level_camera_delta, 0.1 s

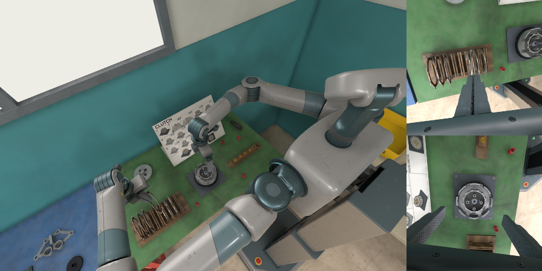R -61 843 482, 1 100 0, 48 0 -88, 122. L -302 801 271, 16 98 11, 81 -19 55, 2. Base. Camera 1065, -6 80 60, 100 8 0

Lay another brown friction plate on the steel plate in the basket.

R500458499499492500500 L547508545522501469498 B500500500
